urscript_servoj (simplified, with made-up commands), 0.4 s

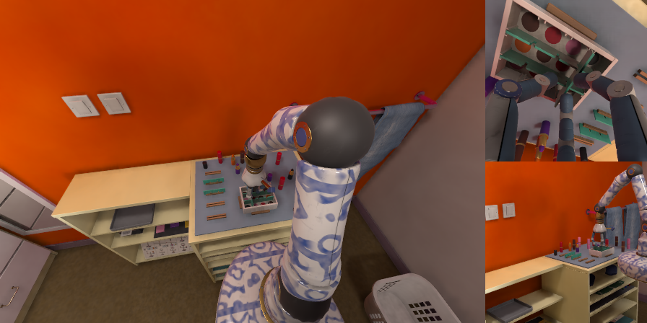R joints 11 16 16 125 -7 40 -79, 422 22 924, 1 0 -100, 1 100 0, 23, tips 0 -20 147, 16 10 146, -17 10 147. Torso joints 527. Base. Camera 19 137 1551, 67 -12 -73, -18 -98 0
servoj([0.1936, 0.2840, 0.2877, 2.1760, -0.1297, 0.6906, -1.3768])
rq_move(213)
set_thumb([0.000, -0.020, 0.147])
set_index([0.016, 0.010, 0.146])
set_middle([-0.017, 0.010, 0.147])
set_torso([0.527])
set_base([0.000, 0.000, 0.0000])

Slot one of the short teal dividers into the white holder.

servoj([0.1836, 0.3339, 0.2766, 2.1860, -0.1532, 0.6376, -1.3632])
rq_move(212)
set_index([0.017, 0.010, 0.147])
set_middle([-0.017, 0.010, 0.146])
